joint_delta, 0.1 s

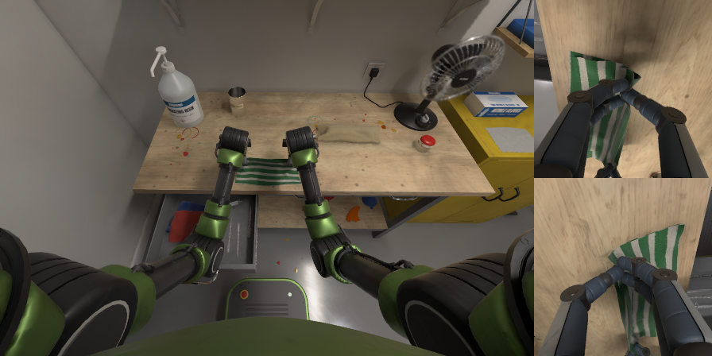R joints -15 17 102 -13 -77 -164, 614 -103 954, 7 0 -100, -100 4 -7, 0, tips 0 -7 144, 12 1 146, -12 3 146. L joints -15 17 102 -13 -77 -164, 613 102 954, 7 0 -100, 100 5 7, 0, tips 0 7 144, 12 -2 146, -12 -4 144. Torso joints 647. Base. Head 0 58. Camera 103 0 1639, 53 0 -85, 0 -100 0

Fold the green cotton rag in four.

R507522455504537496500t500530480i500475485m500476486 L507524452504535496500t500472481i500523486m500519489 B500500500
